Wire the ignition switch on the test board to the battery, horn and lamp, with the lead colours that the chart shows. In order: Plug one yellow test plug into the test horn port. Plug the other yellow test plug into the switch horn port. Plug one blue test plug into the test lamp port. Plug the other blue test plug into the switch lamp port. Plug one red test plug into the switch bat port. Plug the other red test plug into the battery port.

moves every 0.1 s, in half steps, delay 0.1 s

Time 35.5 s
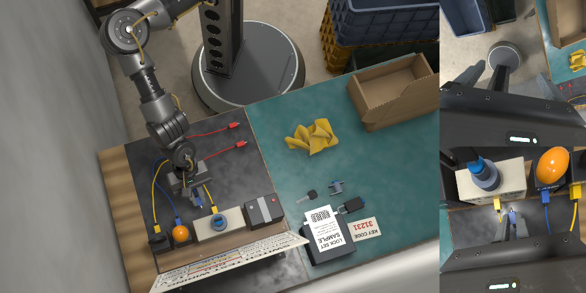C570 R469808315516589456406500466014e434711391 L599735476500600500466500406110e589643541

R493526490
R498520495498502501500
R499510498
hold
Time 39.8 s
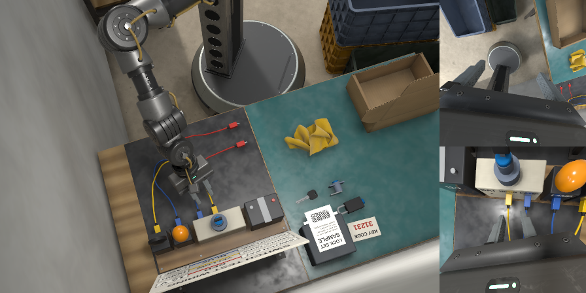C570 R474804320530588463423500436032e433707394 L599735476500600500466500406110e589643541

R516494541499462498500
R514496542500462500500
R515496544500462500500
R518498545499462498500e497492508
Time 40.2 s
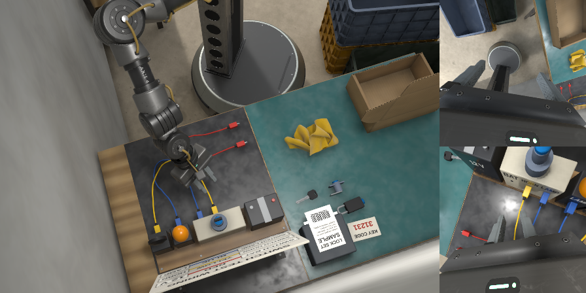C570 R478803329539588472443500418032e432703396 L599735476500600500466500406110e589643541

R515498544499462498500e498494505
R515500544502462499500e501490502
R516500545502460499500
R516502545499460498500
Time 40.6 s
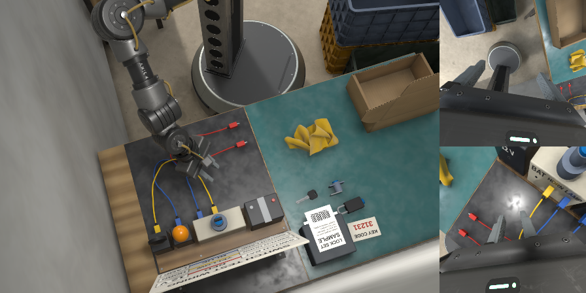C570 R481803338546587484467500406032e432702397 L599735476500600500466500406110e589643541

R516502545499460498500
R516504545500462500500
R515506548502462499500
R515506548502462499500
